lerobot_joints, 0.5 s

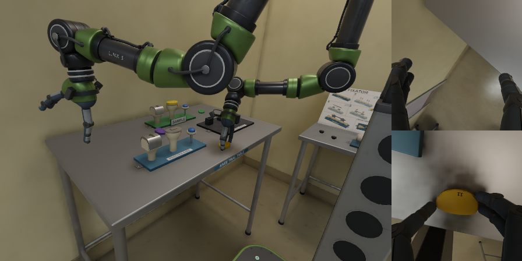R joints -22 -6 89 41 -84 85, 365 -29 867, 0 1 -100, 36 -93 -1, 61, tips 0 -40 146, 12 36 146, -12 40 147. L joints 29 17 86 0 -109 0, 571 488 1019, 49 27 -83, -73 -40 -56, 126, tips 0 75 145, 12 -74 147, -12 -74 147. Torso joints 808. Base. Camera -66 633 1240, 62 -68 -38, -72 -69 6
{"right_j1.pos": -21.6, "right_j2.pos": -6.2, "right_j3.pos": 88.6, "right_j4.pos": 41.0, "right_j5.pos": -83.8, "right_j6.pos": 85.2, "right_grip.pos": 49, "right_thumb_x.pos": 0.0, "right_thumb_y.pos": -40.1, "right_thumb_z.pos": 145.8, "right_index_x.pos": 11.5, "right_index_y.pos": 36.4, "right_index_z.pos": 146.1, "right_middle_x.pos": -11.5, "right_middle_y.pos": 39.9, "right_middle_z.pos": 146.7, "left_j1.pos": 28.5, "left_j2.pos": 17.3, "left_j3.pos": 85.9, "left_j4.pos": -0.1, "left_j5.pos": -108.9, "left_j6.pos": 0.0, "left_grip.pos": 100, "left_thumb_x.pos": 0.0, "left_thumb_y.pos": 75.2, "left_thumb_z.pos": 145.4, "left_index_x.pos": 11.5, "left_index_y.pos": -74.1, "left_index_z.pos": 146.5, "left_middle_x.pos": -11.5, "left_middle_y.pos": -74.1, "left_middle_z.pos": 146.5, "t1.pos": 807.5, "forward.pos": 0.0, "left.pos": 0.0, "turn_left.pos": 0.0}

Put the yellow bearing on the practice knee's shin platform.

{"right_j1.pos": -21.6, "right_j2.pos": -6.5, "right_j3.pos": 90.4, "right_j4.pos": 40.9, "right_j5.pos": -85.1, "right_j6.pos": 86.0, "right_grip.pos": 35, "right_thumb_x.pos": 0.0, "right_thumb_y.pos": -35.4, "right_thumb_z.pos": 144.5, "right_index_x.pos": 11.5, "right_index_y.pos": 30.8, "right_index_z.pos": 146.4, "right_middle_x.pos": -11.5, "right_middle_y.pos": 35.8, "right_middle_z.pos": 146.0, "left_j1.pos": 28.5, "left_j2.pos": 17.3, "left_j3.pos": 85.9, "left_j4.pos": -0.1, "left_j5.pos": -108.9, "left_j6.pos": 0.0, "left_grip.pos": 100, "left_thumb_x.pos": 0.0, "left_thumb_y.pos": 75.2, "left_thumb_z.pos": 145.4, "left_index_x.pos": 11.5, "left_index_y.pos": -74.1, "left_index_z.pos": 146.5, "left_middle_x.pos": -11.5, "left_middle_y.pos": -74.1, "left_middle_z.pos": 146.5, "t1.pos": 807.5, "forward.pos": 0.0, "left.pos": 0.0, "turn_left.pos": 0.0}
